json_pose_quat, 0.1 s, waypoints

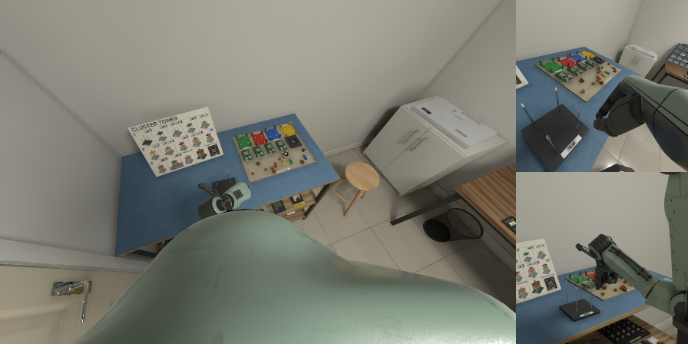R 455 18 149, 32 13 -94, 41 -91 1, 0, tips 20 44 149, 22 62 150, 8 52 90, -14 48 80. Base. Camera 97 -14 893, 52 -11 -85, -20 -98 0
{"arm": {"position": [0.455, 0.018, 0.149], "rotation": [0.032, -0.962, -0.205, -0.176], "gripper": 0.000, "thumb": [0.020, 0.044, 0.149], "index": [0.022, 0.062, 0.150], "middle": [0.008, 0.052, 0.090], "ring": [-0.014, 0.048, 0.080]}, "base": [0.000, 0.000, 0.000]}

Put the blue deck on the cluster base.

{"arm": {"position": [0.451, 0.017, 0.086], "rotation": [0.021, -0.978, -0.161, -0.129], "thumb": [0.020, 0.053, 0.147], "index": [0.023, 0.057, 0.148], "middle": [0.008, 0.052, 0.087], "ring": [-0.014, 0.048, 0.077]}}
